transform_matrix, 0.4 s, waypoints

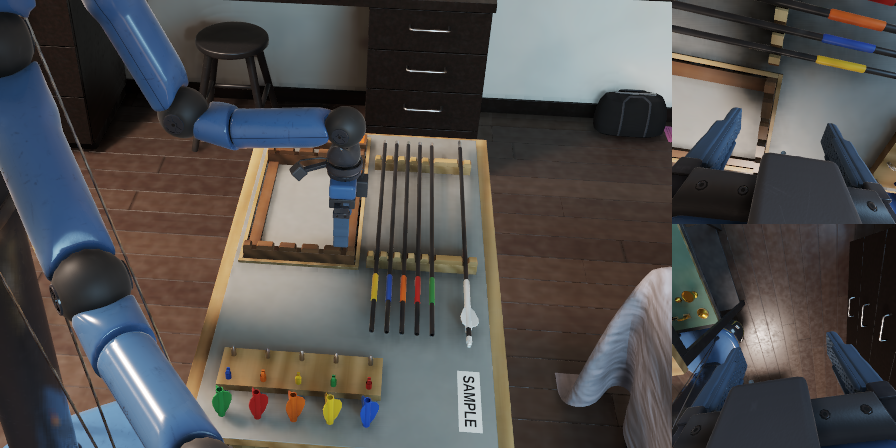R 452 -714 221, 0 0 -100, 0 -100 0, 94. L 545 121 141, 0 0 -100, 0 -100 0, 94. Base. Camera 623 -1296 1229, -5 79 -61, 100 7 1
right matrix: 1.000 0.000 -0.002 0.452 0.000 -1.000 0.001 -0.714 -0.002 -0.001 -1.000 0.221; gripper: 0.094
left matrix: 1.000 0.000 -0.002 0.545 0.000 -1.000 0.002 0.121 -0.002 -0.002 -1.000 0.141; gripper: 0.094
base: 0.000 0.000 0.000

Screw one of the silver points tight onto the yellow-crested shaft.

right matrix: 1.000 0.000 -0.001 0.451 0.000 -1.000 0.000 -0.713 -0.001 0.000 -1.000 0.222
left matrix: 1.000 0.000 0.000 0.544 0.000 -1.000 0.000 0.122 0.000 0.000 -1.000 0.142
base: 0.012 -0.004 -0.012
